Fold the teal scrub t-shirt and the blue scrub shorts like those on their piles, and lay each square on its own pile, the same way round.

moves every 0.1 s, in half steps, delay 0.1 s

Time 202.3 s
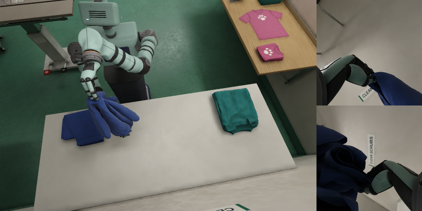C568 R456701296568435533532486406012t513523605i518547606m503549606e386740369 L443615301512571430488571570000t513471605i518459605m503459607e475659368

Rt500507499i500492498m500494499
Rt500507499i500494498m500494499
Rt500507500m500495500
Rm500495500
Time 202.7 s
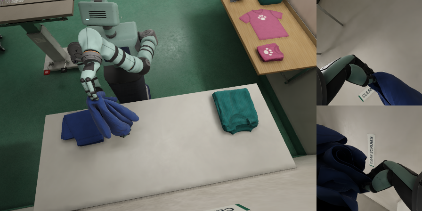C568 R456701296568435533532486406001t513529605i518542605m503542606e386740369 L443615301512571430488571570000t513471605i518459605m503459607e475659368

Rt500511497i499494498m500497499
Rt503527488i497482492m501491495
Rt505540476i496473484m502486491
Rt506542473i495472482m502485491
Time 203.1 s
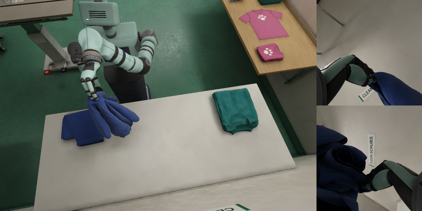C568 R456701296568435533532486406000t513529606i518541605m503540605e386740369 L443615301512571430488571570000t513471605i518459605m503459607e475659368

hold
hold
Rt506542474
hold
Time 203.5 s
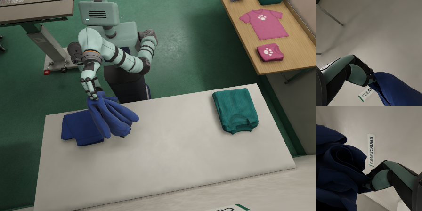C568 R456701296568435533532486406000t514530605i518541605m503538605e386740369 L443615301512571430488571570000t513471605i518459605m503459607e475659368

hold
hold
hold
hold
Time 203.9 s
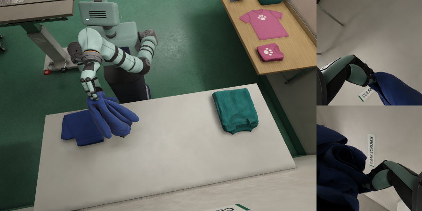C568 R456701296568435533532486406000t514530605i518541605m503538605e386740369 L443615301512571430488571570000t513471605i518459605m503459607e475659368

hold
hold
hold
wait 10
R494496501499500506500 L505496507
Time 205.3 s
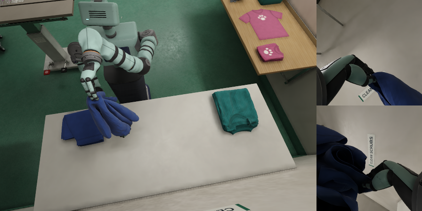C568 R456701296568435533532486406000t514530605i519541605m503538605e386740369 L443615301512571430488571570000t513471605i518459605m503459607e475659368

R484494500497500512500 L511498507502500500500
R476494497496500518500 L515500506
R472492495497500524500 L519502506
R468490496497500528500 L523504507502500500500
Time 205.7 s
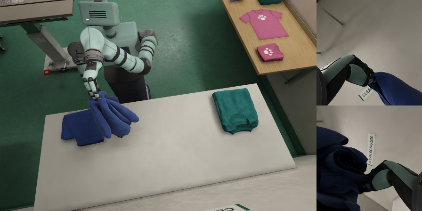C568 R452701295575443534533488406000t514530605i519541605m503538605e377740366 L445616301512571431488570570000t513471605i518459605m503459607e477660367

R464490496494500532500 L525504509
R464488496494500532500e438476476 L527504509502498500500
R466486496494500532500 L527504509
R468484496494500532500 L527506509502500500500i496527483
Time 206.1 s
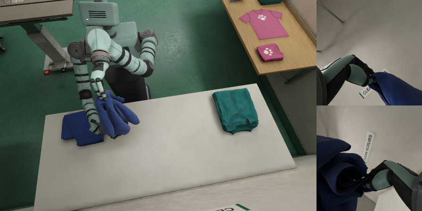C568 R446700293585460535535492407000t514531605i519541605m503538605e366737362 L450617302512572432488569571000t513471605i518459605m503459607e480663366

R470484498494500532500 L529508510
R472482499494498532500 L529506508502500500500
R472482499494498532500 L527506507504500500500
R474482499494500532500 L527508509
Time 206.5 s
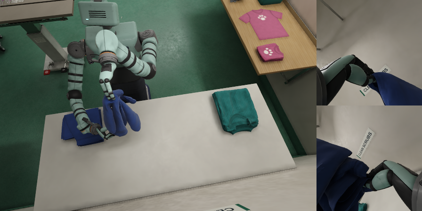C568 R439698292592483537537496407000t514531605i519541605m503538605e352727357 L456620303511573433488568572000t513471605i518459605m503459607e484666365

R476480501494500532500 L527508509
R478478501494502532500 L529508510502498500500
R478478501492504531500 L531510510504498500500
R477474503490504531500 L533510510504500500500e524512499
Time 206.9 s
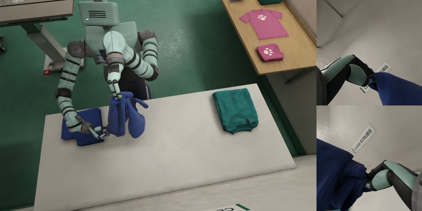C568 R433695291593507536536501407000t514531605i519542605m503538605e341714354 L462622304512574434487567573000t513471605i518459605m503459607e487670365

R477470503490506529500 L535510508504500500500
R477468505490506529500 L537510509506500501500
R477464505490506531500 L537510511
R479462508492506531500 L537512512504500500500
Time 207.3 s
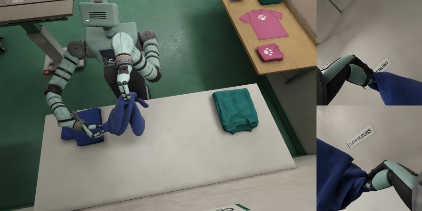C568 R428691291590531531532503405000t514531605i519542605m503537605e334701352 L469626305511577437487564576000t513471605i518459605m503459607e491672364

R479458508492506529500 L537514511504500500500
R481456508490506529500 L535514508506498501500
R483456508490506531500 L533514510506498501500
R483452508490506531500 L531516510504500500500
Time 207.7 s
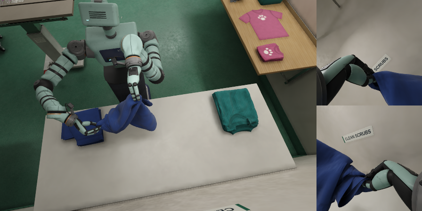C568 R423683292582552524526503404000t514531605i519542605m503537605e331687353 L477630307511579439487562578000t513471605i518459605m503459607e495677364

R487452510490506531500 L527516507504500500500
R491450511492508529500 L523516507504500500500
R493450511490508529500 L517518508504500500500
R495450511488508529500 L511518505506500501500
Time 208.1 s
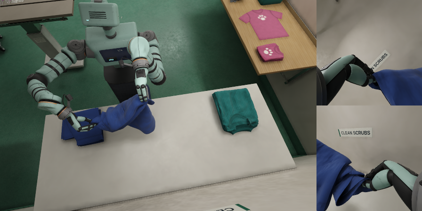C568 R419674293568571515520502402000t514531605i519542605m503537605e332673353 L483634308510581442486559579000t513471605i518459605m503459607e498681364

R496450514485508524500 L507518505506500503500
R498448516479506520500 L503518504503500506500
R500448516474508515500e505460511 L502518504503500506500
R502446516472508513500e505462511 L502518504505500509500
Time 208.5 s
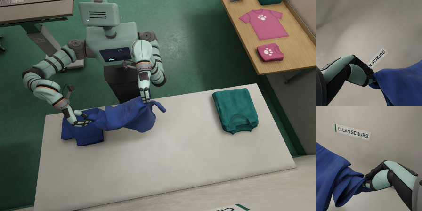C568 R417664294554584502515493401000t514531605i519542605m503537605e335663354 L485639308508583444485556581000t513471605i518459605m503459607e498685364

R504444519472508513500e507468509 L500520504505500509500
R506444519472508513500e511474505 L500524504503500508500
R506440517472508513500 L502522502503500508500
R508438517472508513500 L502522502505502509500
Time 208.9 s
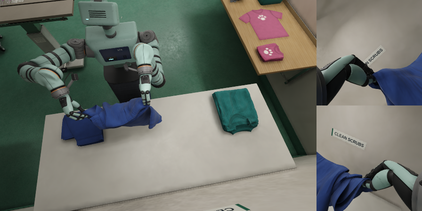C568 R418652297545587480510473404000t514531605i519542605m503537605e336655357 L484645308502585447481553583000t513471605i518459605m503459607e497689364

R510436517472508513500 L500524504505502509500
R510434519472508513500 L500526504503500508500e508522503
R510432521472508513500 L500524504503500508500e507524505
R514432520472508513500 L500526504505500509500
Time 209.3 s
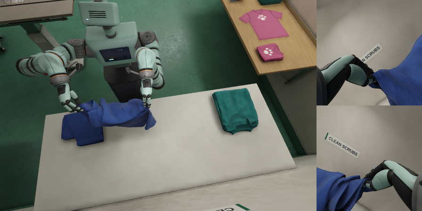C568 R419639299535585459508454411000t514531605i519542605m503537604e339648359 L484651308496586449479549585000t513471605i518459605m503459607e497694365

R516430520472508513500 L498526504505500509500
R516430520472508513500 L498528502503502508500
R518428520470508513500 L498528502503502508500
R518432520473508511500 L498526502505500507500
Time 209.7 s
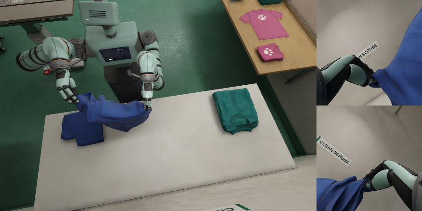C568 R422623302523577440508437423000t514531605i519542605m503537604e346641361 L483658308490587452476545586000t513471605i518459605m503459607e496700366

R516436518477506509500 L496522503503500506500
R514448516481504508500 L496518503502500504500
R510460513485504506500 L498512504502500504500
R505476509 L498506502
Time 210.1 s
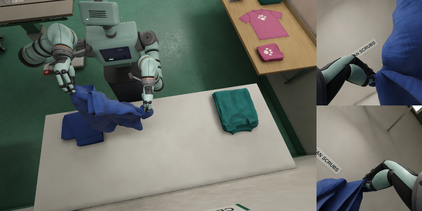C568 R426609305514566426511425435000t514531605i519542605m503537604e353635363 L483664308485587454474541587000t513471605i518459605m503459607e495705367

hold
R498496504498500500500
hold
hold
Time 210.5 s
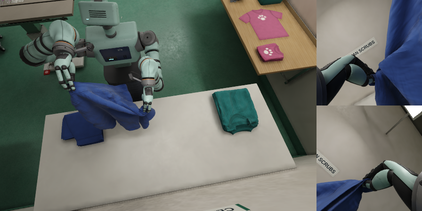C568 R426608306513564424511423437000t514531605i519542605m503537604e354635363 L482665307484587454474541587000t514471605i518459605m503459607e495706367

L501498506t505460476m502516489
L503498506500500502500t503472487i498514493m501505495
L503498506t500502499i500488501m500483500
L503498508500500502500t499524500i500466501m500470499
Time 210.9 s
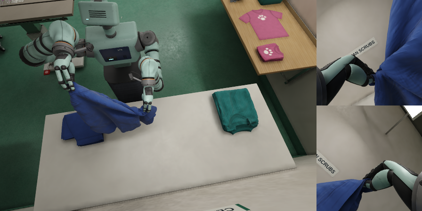C568 R426608306513564424511423437000t514531605i519542605m503537604e354635363 L482665308483587454473541587000t514471605i518459605m503458607e495706367

L503496508t499529499i500466499m500468498
L501496506500500502500t499530498i499471497
L501496506t500512499i499490498m500491499
L501496506500500502500t500502500i500498500
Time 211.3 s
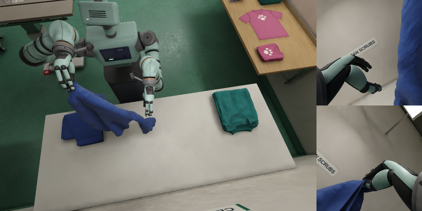C568 R426608306513564424511423437000t514531605i519542605m503537604e354635363 L483665309482587454473540587057t513495605i518426605m503426605e495706367

Lt501497500i500502501
Lt500498500
hold
hold
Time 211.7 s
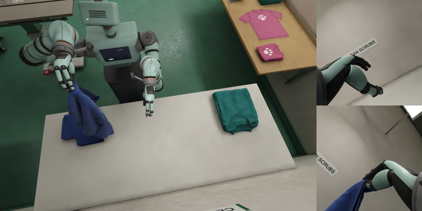C568 R426608306513564424511423437000t514531605i519542605m503537604e354635363 L483665309481587454472540587061t513497604i517424605m503424605e495706367

hold
hold
hold
L498496504
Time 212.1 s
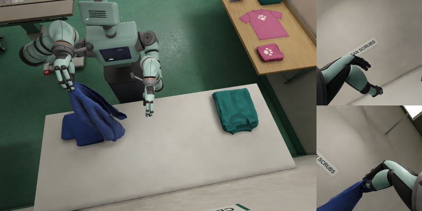C568 R426608306513564424511423437000t514531605i519542605m503537604e354635363 L483665309481587454472540587061t513497604i517424605m503424605e495706367

hold
hold
hold
L512498514499500506500
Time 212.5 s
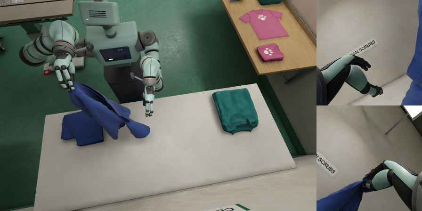C568 R426608306513564424511423437000t514531605i519542605m503537604e354635363 L483665309481587454472540587061t513497604i517424605m503424605e495706367

L524498521497500512500
L529498524498500518500
L533500524499502522500
L532508522499502524500
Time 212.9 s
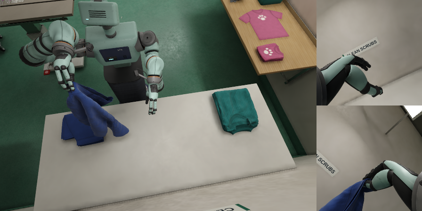C568 R426608306513564424511423437000t514531605i519542605m503537604e354635363 L488665312472584453468538587061t513497604i517424605m503424605e495709368

L530516520501502526500e527526513
L528522517501504528500e540532519
L526526517500504530500e526538521
L520530515500502530500
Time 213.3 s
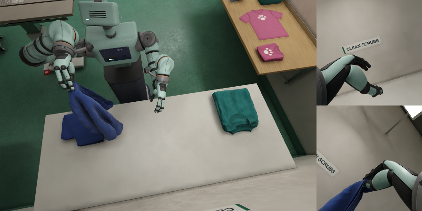C568 R426608306513564424511423437000t514531605i519542605m503537604e354635363 L493669316456577454464532588061t513497604i517424605m503424605e500714371

L511532511501504528500
L503534508501506528500e503542523
L500534504501508528500e509542527
L496538503503508527500e499542526
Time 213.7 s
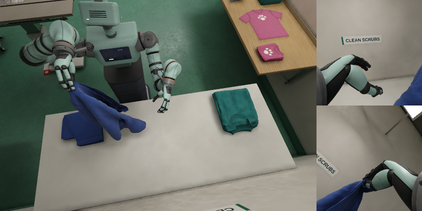C568 R426608306513564424511423437000t514531605i519542605m503537604e354635363 L496676318438565455460523589061t513497604i517424605m503424605e501723375

L494544503503508527500e493546527
L488548501501510528500e494550534
L484548498501510526500e493548537
L482548498501508524500e491544537
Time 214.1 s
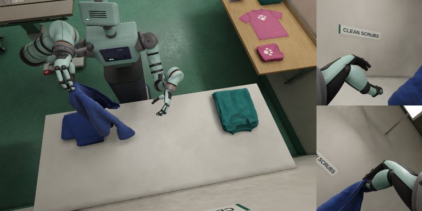C568 R426608306513564424511423437000t514531605i519542605m503537604e354635363 L494686318423550461463514592061t513497604i517424605m503424605e501734382

L480546498501508522500e492540535
L482536496500506518500e498532530
L486526496500504514500e503522525
L492514501e502512514
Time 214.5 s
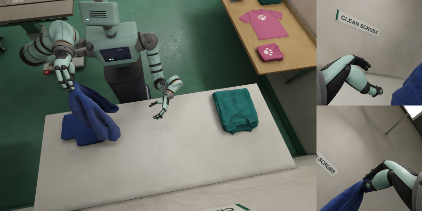C568 R426608306513564424511423437000t514531605i519542605m503537604e354635363 L490696316413537466466507594061t513497604i517424605m503424605e500743390

L498502504500502502500
hold
L498496502
hold
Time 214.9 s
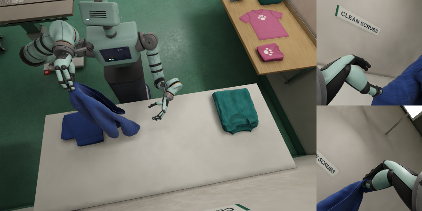C568 R426608306513564424511423437000t514531605i519542605m503537604e354635363 L489698316412533467467506594061t513497604i517424605m503424605e500744392

hold
hold
hold
hold
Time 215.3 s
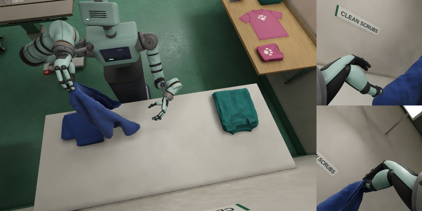C568 R426608306513564424511423437000t514531605i519542605m503537604e354635363 L489698316412534467467506594061t513497604i517424605m503424605e500744392

hold
hold
hold
hold
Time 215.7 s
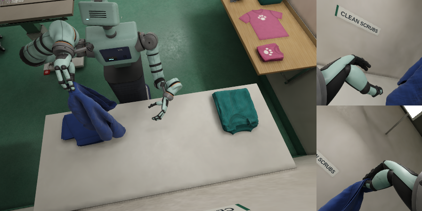C568 R426608306513564424511423437000t514531605i519542605m503537604e354635363 L489698316412534467467506594061t513497604i517424605m503424605e500744392

hold
hold
hold
hold
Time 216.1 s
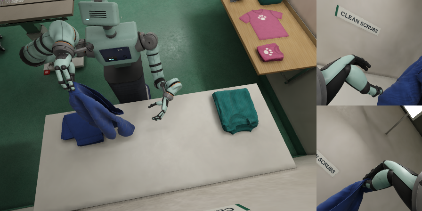C568 R426608306513564424511423437000t514531605i519542605m503537604e354635363 L489698316412534467467506594061t513497604i517424605m503424605e500744392

hold
hold
hold
hold
